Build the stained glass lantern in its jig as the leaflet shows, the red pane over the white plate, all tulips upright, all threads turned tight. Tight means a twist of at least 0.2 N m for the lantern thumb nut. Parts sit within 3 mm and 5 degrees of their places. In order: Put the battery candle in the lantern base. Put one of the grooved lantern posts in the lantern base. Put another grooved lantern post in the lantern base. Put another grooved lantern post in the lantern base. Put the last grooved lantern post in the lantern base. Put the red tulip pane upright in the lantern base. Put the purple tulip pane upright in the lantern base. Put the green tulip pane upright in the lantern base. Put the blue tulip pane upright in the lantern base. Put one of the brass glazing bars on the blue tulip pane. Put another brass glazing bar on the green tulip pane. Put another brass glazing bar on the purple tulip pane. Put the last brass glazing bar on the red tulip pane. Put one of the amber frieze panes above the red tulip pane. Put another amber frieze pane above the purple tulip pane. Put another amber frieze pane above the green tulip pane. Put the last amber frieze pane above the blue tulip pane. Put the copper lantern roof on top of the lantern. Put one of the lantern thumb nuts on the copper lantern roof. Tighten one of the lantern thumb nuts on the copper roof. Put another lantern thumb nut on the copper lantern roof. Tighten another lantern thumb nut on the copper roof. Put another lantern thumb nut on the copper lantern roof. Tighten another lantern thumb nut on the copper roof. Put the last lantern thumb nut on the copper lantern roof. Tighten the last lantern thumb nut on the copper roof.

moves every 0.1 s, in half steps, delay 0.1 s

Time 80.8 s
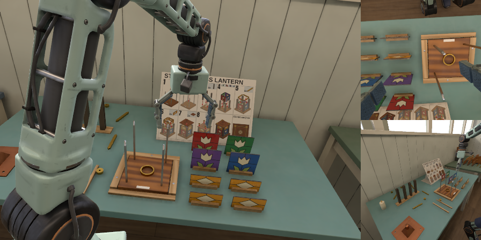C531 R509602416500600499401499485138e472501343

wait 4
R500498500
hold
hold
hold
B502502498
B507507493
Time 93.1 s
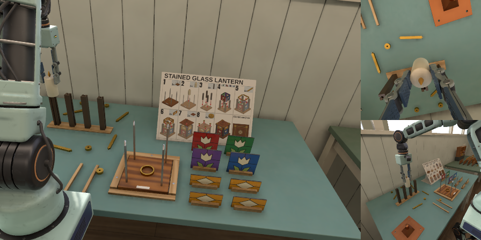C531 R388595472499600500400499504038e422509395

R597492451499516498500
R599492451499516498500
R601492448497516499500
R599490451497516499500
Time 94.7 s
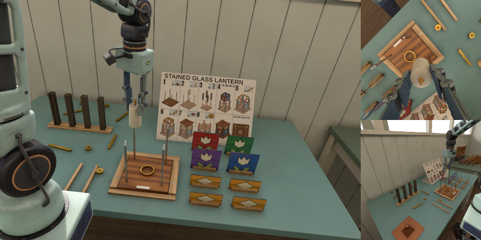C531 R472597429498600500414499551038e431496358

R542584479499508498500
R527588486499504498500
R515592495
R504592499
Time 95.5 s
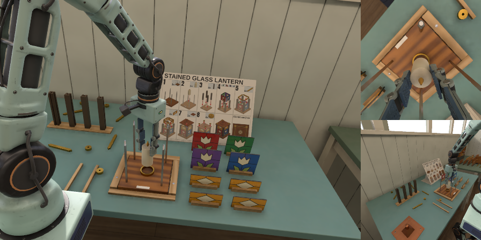C531 R481633425499600499417500555038e443501374

R500512500
hold
hold
R500502500
R500508500
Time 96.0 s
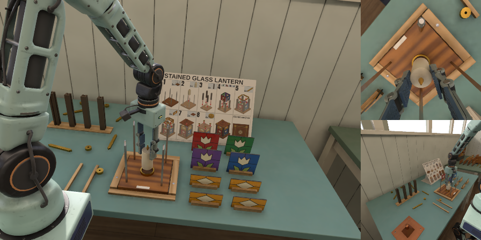C531 R481635425499600499417500555038e445502376

R500514500
R501516502
R501516502
R500514500
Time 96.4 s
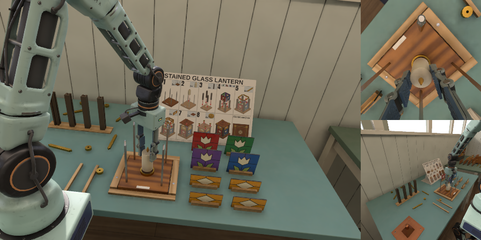C531 R481638425499600499417500555038e446503377

R500508500
R500504500
hold
hold
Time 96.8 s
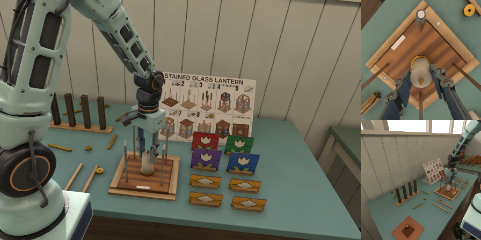C531 R481640425499600499417500555038e447504379

hold
R500502500
hold
R499504498
R499506498
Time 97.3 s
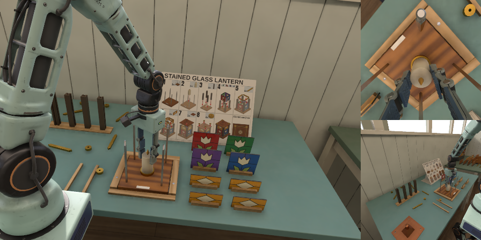C531 R481640425499600499417500555038e447504379

R500506500
hold
hold
hold
R500502500500500500519
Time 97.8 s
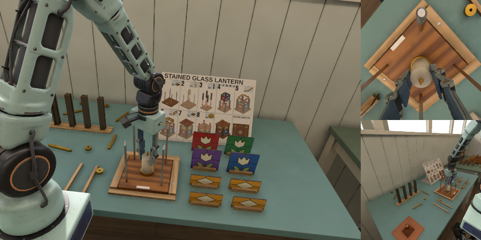C531 R481641425499600499417500555038e448504380

hold
hold
hold
hold
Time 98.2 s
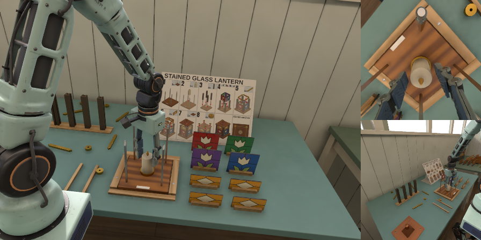C531 R481642425499600499417500555058e448504380

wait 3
R500490500
R500478500
R499464498
R498448501
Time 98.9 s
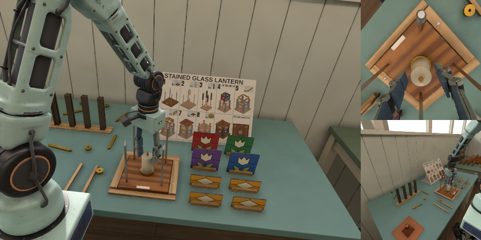C531 R481639425499600499417500555058e447503378

R498430501
R497420503
R490418508
R481418517500496500488
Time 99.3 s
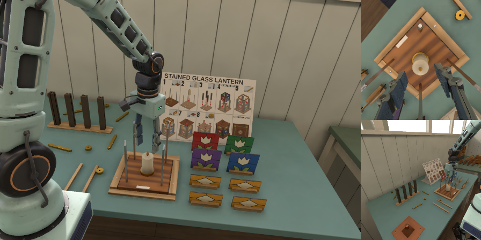C531 R480625425500600500417500555058e441499370

R466424531500492500500
R452436544498490501500
R440452559498490501500
R432468566501488502500
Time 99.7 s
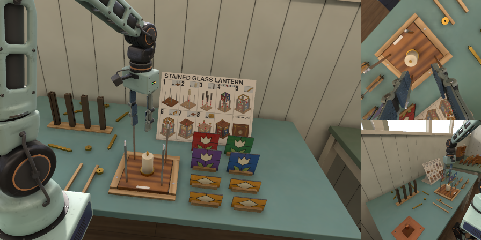C531 R473608432500600500414500551046e435498364

R425482570501486502500
R422494574500484500500
R421502576500484500500
R422506574501484502500
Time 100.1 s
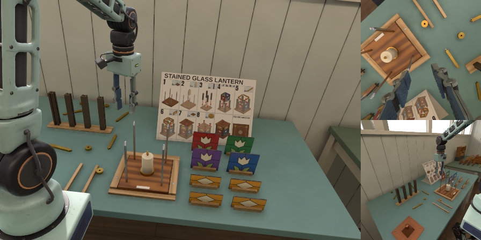C531 R458603447500600499409500542046e434499370

R421508572503484501500e507516551
R423510571503484501500
R424512573503484501500
R422514574502484499500
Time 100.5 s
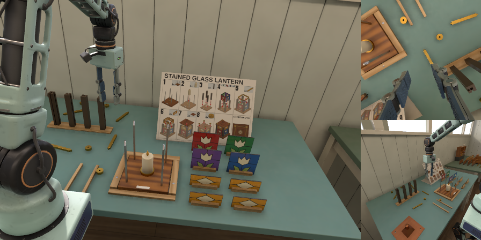C531 R440605463500600499405500530046e435502382

R420512574502484499500
R420512574503484501500
R422512574503486501500
R425512570502486499500
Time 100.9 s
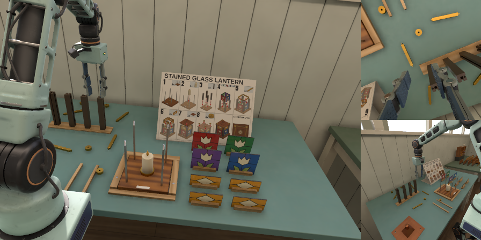C531 R423608479500600499402500519046e432509396

R434510561500486500500
R447508550501488502500
R464506536503494501500
R476504521503496501500
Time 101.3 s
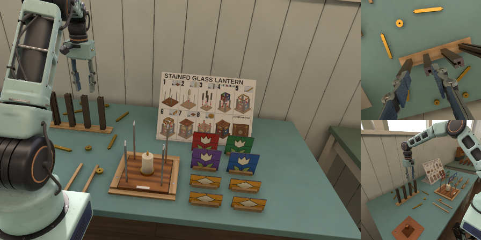C531 R409610493500600499400501509046e427519410

hold
R499500503
hold
R500500500
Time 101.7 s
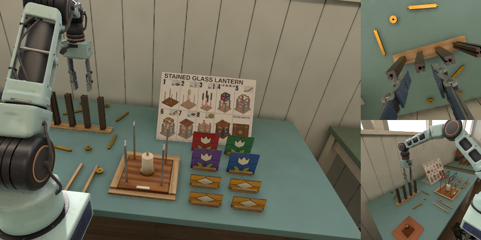C531 R405611495500600500400500507046e426521412

R500502500
R500508500
R501518497
R501532497
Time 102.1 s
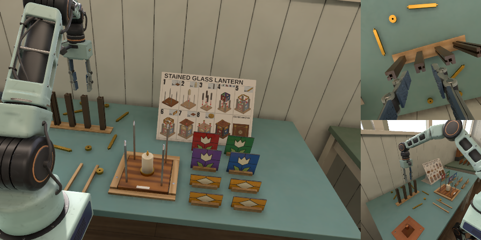C531 R405612496500600500400500507046e426521412

R502542499
R502546499
R500540500
R500530500
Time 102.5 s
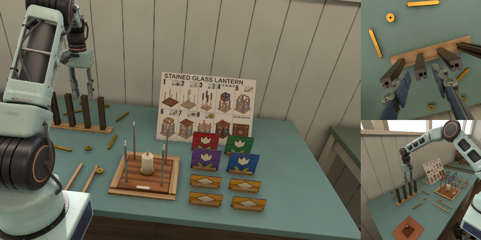C531 R406621495500600500400500507046e426523414

R500520500
R500508500
R500502500
hold
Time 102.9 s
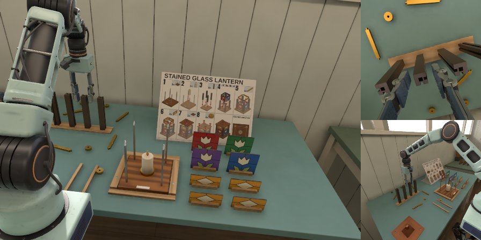C531 R406624495500600500400500507046e426524415

R500500500500500500460
R500500500500500500460
R500500500500500500460
R500500500500500500468
hold
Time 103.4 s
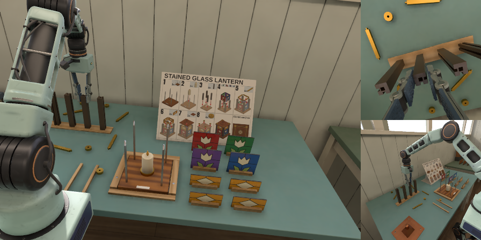C531 R406624495500600500400500507022e426524415

hold
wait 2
R500492500
R500480500
R500460500
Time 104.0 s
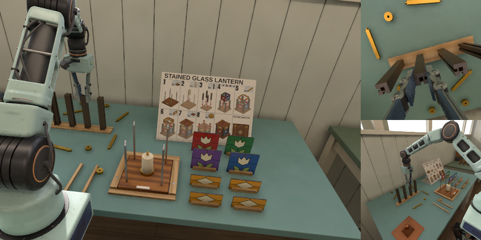C531 R406624495500600500400500507022e426524415

R502442499
R504426494
R509414490
R514406485
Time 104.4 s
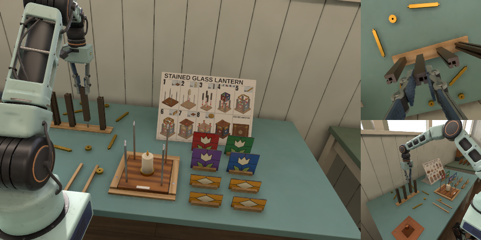C531 R406612495500600500400500507022e426521411

R519402481
R527402474
R535408467
R543426458
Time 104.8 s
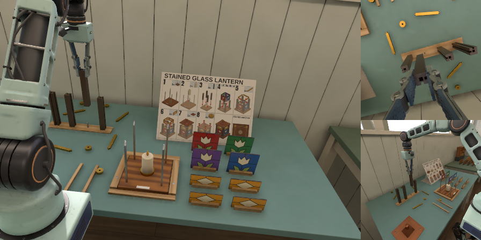C531 R410591491500600500400500507022e427514404

R553440450
R565458437
R573470430
R578480426
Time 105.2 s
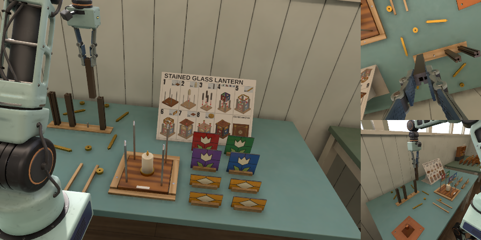C531 R422578480500600500400500507022e431507392

R576484427
R578486426
R576484427
R579486424
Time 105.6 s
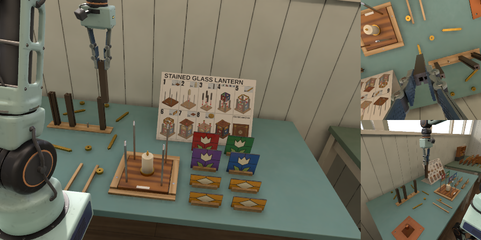C531 R439574464499600501400499507022e432500375

R579486424
R578488426
R576492427
R576496425
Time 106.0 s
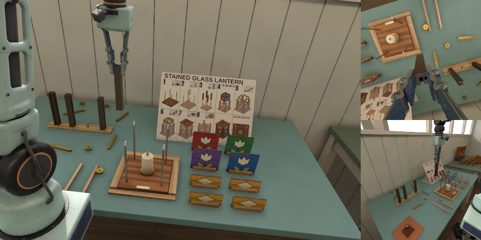C531 R456571447499600501400499507022e431497362

R579498424
R579502424
R580506426
R576510427
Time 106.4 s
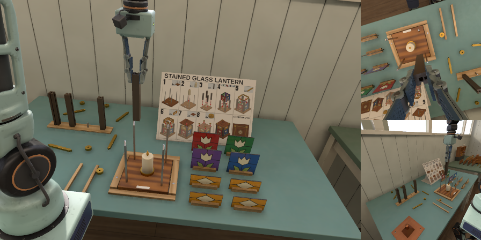C531 R473571430499600501400499507022e429496354

R574512428
R567512437
R554510449
R536508464
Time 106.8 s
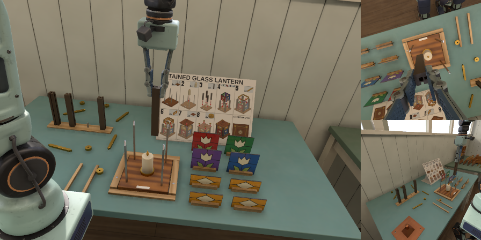C531 R489574415499600501400499507022e429496352

R522506478
R509502490
hold
hold
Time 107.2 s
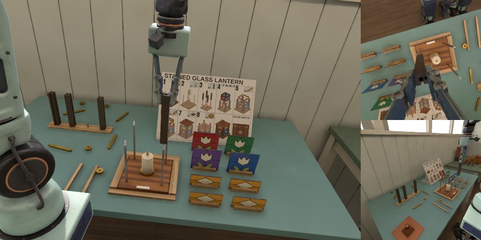C531 R495575410499600500400499507022e430496352

hold
R501502502
R500506500
R498510501
R498512501
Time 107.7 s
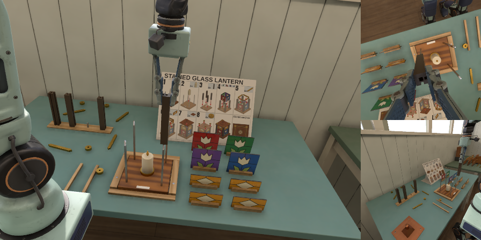C531 R495576410499600500400499507022e430496352

R500512500
R500510500
R500506500
hold
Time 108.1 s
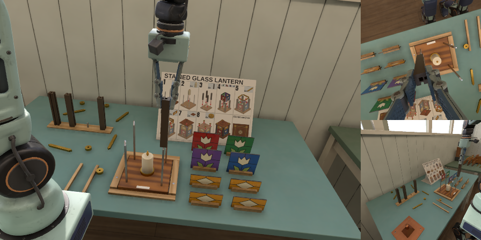C531 R495579410499600500400499507022e430496352

R500500500
R500500500
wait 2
R500510500
R500522500
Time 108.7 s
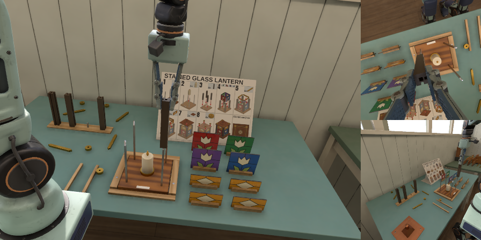C531 R495579410499600500400499507022e430496352

R500540500
R500554500
R499564498
R499566498
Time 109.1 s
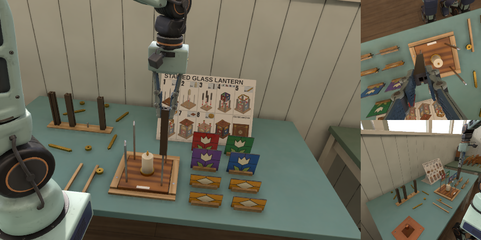C531 R495588410499600500400499507022e431496353

R500566500
R500566500
R499568498
R501568497
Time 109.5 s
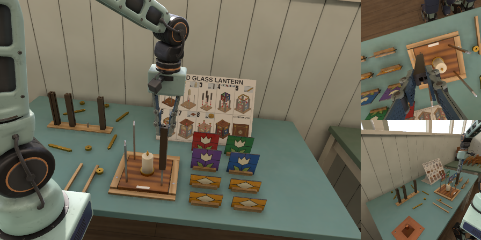C531 R495603410499600500400499507022e435497357

R502562499
R500556500
R499542498
R499528498
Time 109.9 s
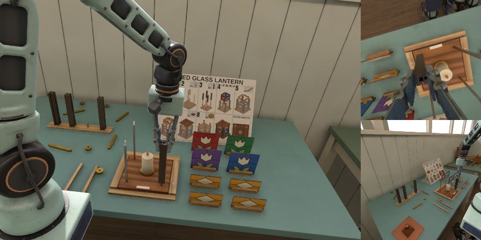C531 R495617409499600500400499507022e439498362

R500516500
R500508500
hold
hold
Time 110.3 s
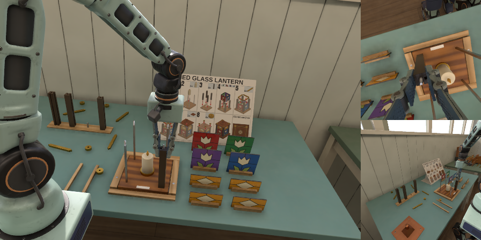C531 R495621409499600500400499507022e441498364

R500504500500500500518
hold
hold
hold
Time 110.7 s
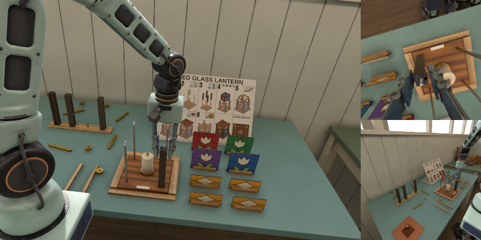C531 R495622409499600500400499507037e441498365

hold
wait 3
R500492500
R500480500
R500464500
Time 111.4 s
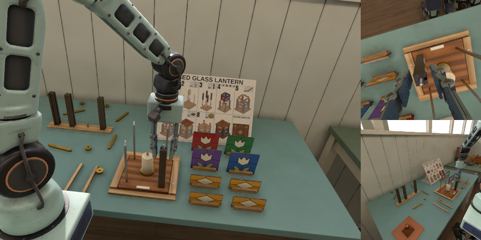C531 R495621409499600500400499507040e441498364

R499448498
R500434500
R496426501499498503500
R487432511499494503500
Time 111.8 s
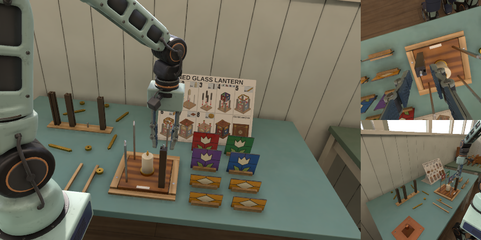C531 R495610409500600501400500507040e436497359

R476446521500488500506
R459466535500482500500
R444482547500476500500
R431498558500472500500
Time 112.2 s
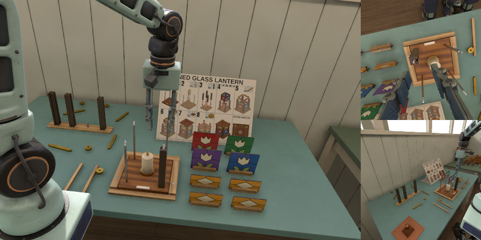C531 R490598413499600500400499499046e432496355

R420508564500468500500
R418512569501464502500
R420512568501466502500
R419512566500466500500
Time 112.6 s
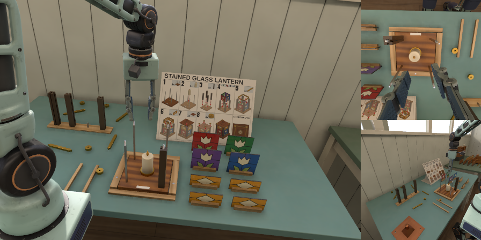C531 R473599427500600500403499475046e431496357

R419512564500466500500
R419510566503466501500
R420510568503466501500
R417512567501466502500
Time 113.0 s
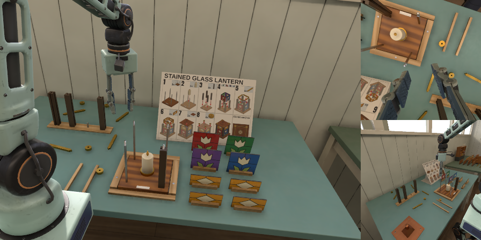C531 R456601441500600499413500451046e432497364

R419512566501466502500e512512547
R420510568503466501500
R421510565503466501500
R417512567502466499500
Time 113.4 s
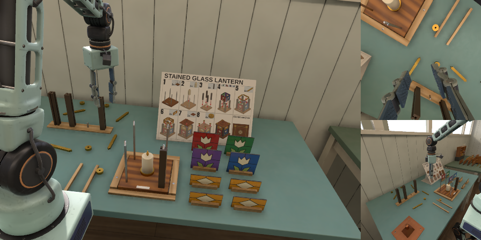C531 R438604456500600499429499430046e433500375

R421512565502466499500
R419512566503466501500
R421512565503466501500
R417510567500466500500
